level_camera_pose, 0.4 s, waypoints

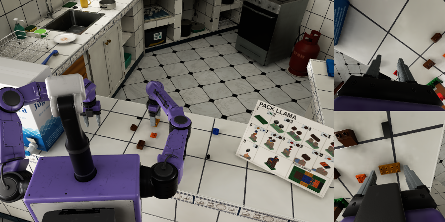R -48 1051 1173, 0 100 0, 27 0 96, 78. L -349 942 1016, 0 100 0, 99 0 14, 45. Base. Camera 1084, 1 65 76, 100 -2 0
R488763543500600500527500596078 L413736504500600500599500514045 B500500500

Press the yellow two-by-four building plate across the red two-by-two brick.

R488768543500600500527500596078
